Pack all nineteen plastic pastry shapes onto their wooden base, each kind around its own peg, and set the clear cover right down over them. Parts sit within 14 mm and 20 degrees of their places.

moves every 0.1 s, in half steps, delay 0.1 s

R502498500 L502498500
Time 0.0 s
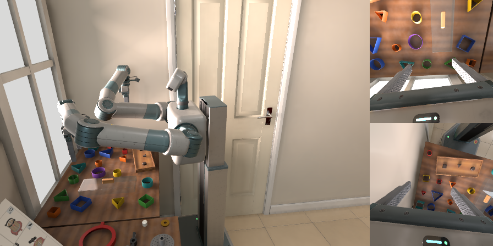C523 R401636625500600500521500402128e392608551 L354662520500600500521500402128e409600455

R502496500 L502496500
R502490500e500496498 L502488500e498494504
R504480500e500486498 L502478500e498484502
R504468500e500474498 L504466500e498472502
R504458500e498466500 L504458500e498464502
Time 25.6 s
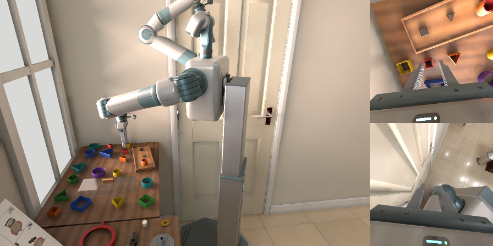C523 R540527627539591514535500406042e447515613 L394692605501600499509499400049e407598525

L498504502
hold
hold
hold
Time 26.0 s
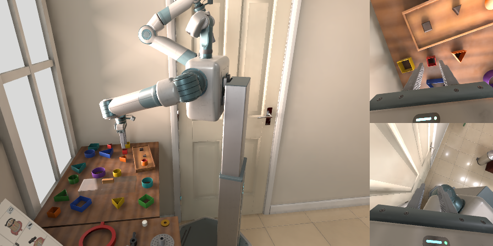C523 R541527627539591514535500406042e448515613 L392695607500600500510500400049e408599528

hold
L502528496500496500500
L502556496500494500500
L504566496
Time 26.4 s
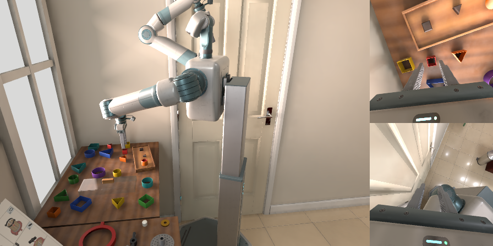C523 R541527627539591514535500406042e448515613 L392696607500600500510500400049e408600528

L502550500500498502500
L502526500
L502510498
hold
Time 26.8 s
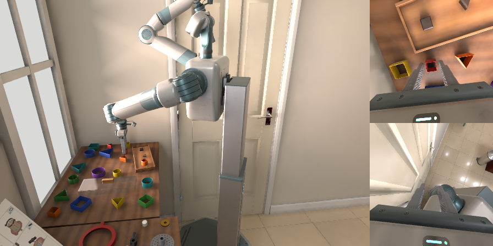C523 R540527627539591514535500406042e448515613 L392706607500600500512500401049e411606530

L502498498500500500480
L502498498
hold
hold
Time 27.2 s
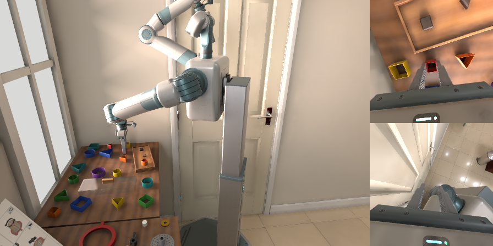C523 R541527627539591514535500406042e448515613 L392706607500600500512500401032e412606530

L502492498
L502460498500500500497
L504426498500498500497
L520408499500494500497
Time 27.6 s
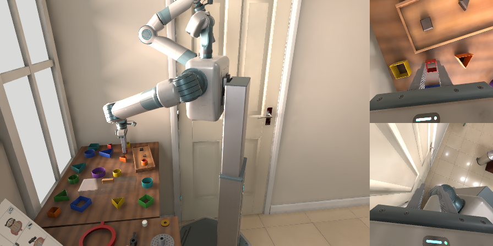C523 R541527627539591514535500406042e448515613 L393703607500600500512500401031e411605530

L542414501500490500500
L570438503500486500500
L590464504500486500500
L602484505500486500500
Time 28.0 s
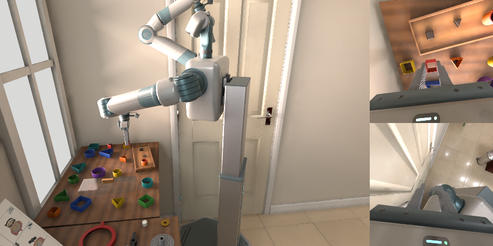C523 R541527627539591514535500406042e448515613 L400689607499600500518500402031e407597526

L602498505500486498500
L590512506500486498500
L572520503498488498500
L544516501
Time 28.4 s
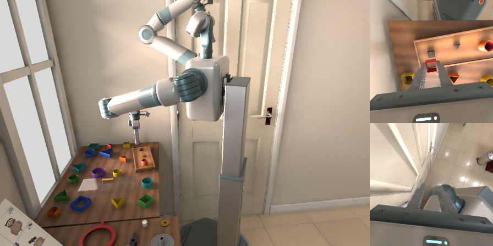C523 R541527627539591514535500406042e448515613 L417690608499600500527500404031e407598527

L520508499
hold
hold
hold
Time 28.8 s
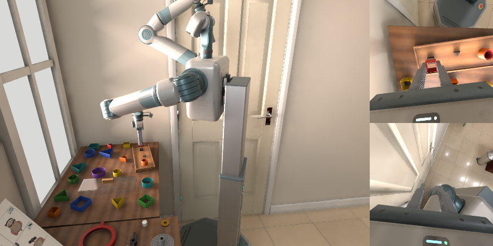C523 R541527627539591514535500406042e447515613 L421691608500600499529499404031e408600528

hold
hold
hold
L502498496
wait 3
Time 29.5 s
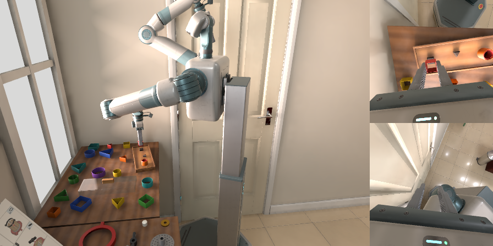C523 R541527627539591514535500406042e447515613 L421691608500600499529499404031e408600528

L502502500502500500500
L504506500
L504514500
L502522498
L502532498
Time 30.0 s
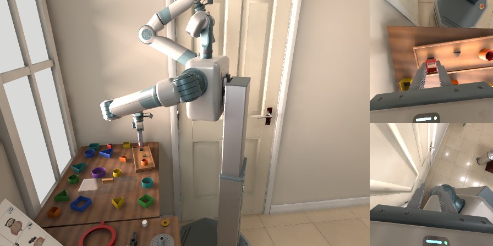C523 R541527627539591514535500406042e447515613 L421693608500600500529500404031e409601528

L502536498
L502534500
L502526500502502502510
L500514500
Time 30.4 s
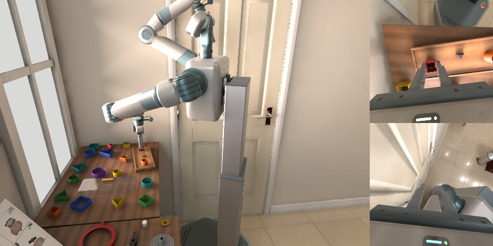C523 R541527627539591514535500406042e447515613 L421699608500600500529500404034e410604528

L502506498
L502500498500500500500
L502492498
L502464498
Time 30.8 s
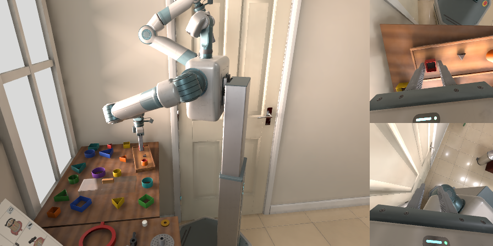C523 R541527627539591514535500406042e447515613 L421701608499600500528501404041e411606528

L496432500500502500507
L469424508499512508500
L437438516497524514500
L410464524497532520500
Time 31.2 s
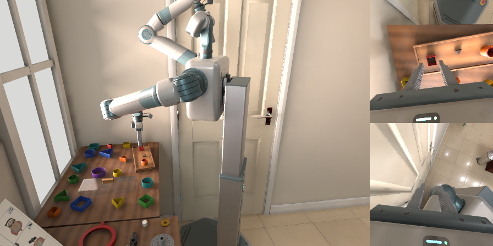C523 R541527627539591514535500406042e447515613 L418691609497600501524501403048e408600528

L396480529496534522500
L392490530496536522500
L390494530498536522500
L392496530500536522500
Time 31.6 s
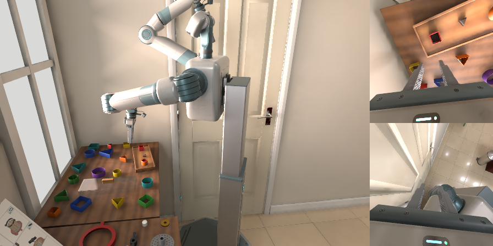C523 R540527627539591514535500406042e447515613 L400688615485599500503500400048e408594533

L392496530502536522500
L391496532504536524500
L391498534506536525500
L391502534506536523500
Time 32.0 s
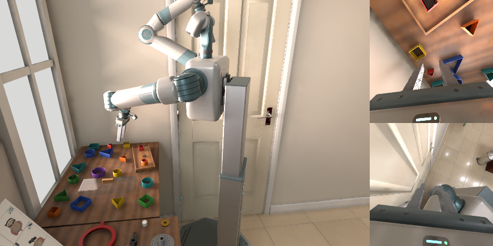C523 R541527627539591514535500406042e448515613 L380688620473596505481500402048e410592537

L395510533506536523500
L414526528509534521500
L436540522509530519500
L463534511507520513500
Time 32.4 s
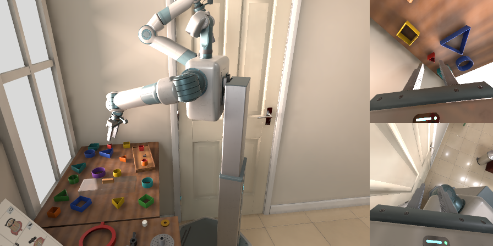C523 R541527627539591514535500406042e448515613 L363691626464592516461500408048e412594541

hold
hold
hold
hold
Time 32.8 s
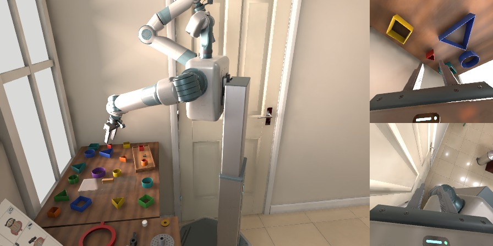C523 R541527627539591514535500406042e448515613 L359694628462590520455501411048e414598541

hold
L504526500500502502500
L504552502498506502500
L506564502
L504550500
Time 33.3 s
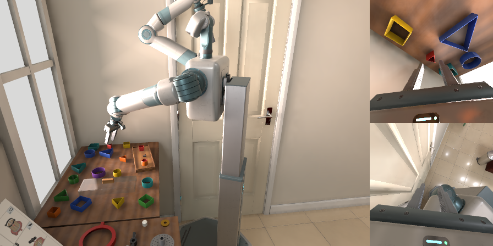C523 R541527627539591514535500406042e448515613 L360698628461590520454500411048e416601543

L504526498
L502510496
hold
L502498496500500500478
